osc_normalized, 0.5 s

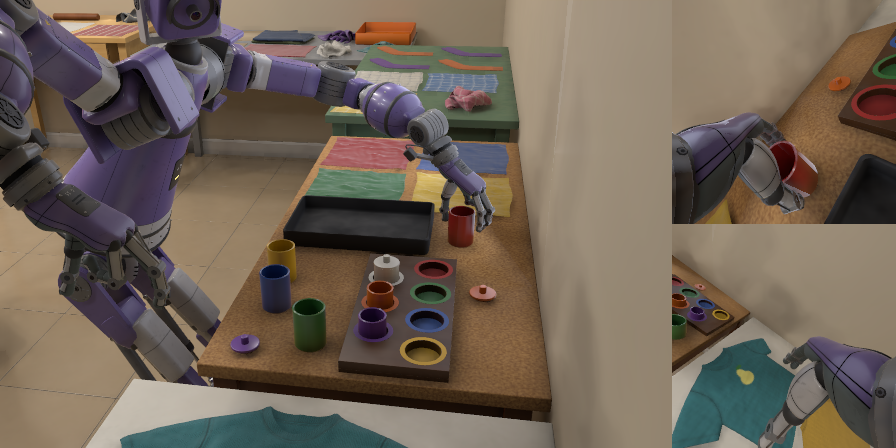R 228 -637 1119, 0 0 -100, 100 0 0, 96, tips 15 -12 123, 24 105 124, 6 106 125, -10 40 66. L 639 153 855, 0 0 -100, -90 43 0, 71, tips 15 -3 124, 24 -90 125, 6 -90 125, -10 -41 66. Base. Camera 613 -1281 1541, -16 88 -44, 99 17 -2

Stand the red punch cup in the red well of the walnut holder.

[0.000, 0.000, 0.000, 0.000, 0.000, 0.000, -1.00, 0.000, 0.000, 0.000, 0.000, 0.000, 0.000, 0.000, 0.000, 0.000, 0.000, 0.000, 0.000, 0.000, 0.000, 0.000, 0.000, 0.000, 0.000, -0.12, 0.001, -0.037, 0.000, 0.000, 0.047, 0.000, 0.000, 0.047, 0.000, 0.000, 0.000, 0.000, 0.000, 0.000, 0.000]
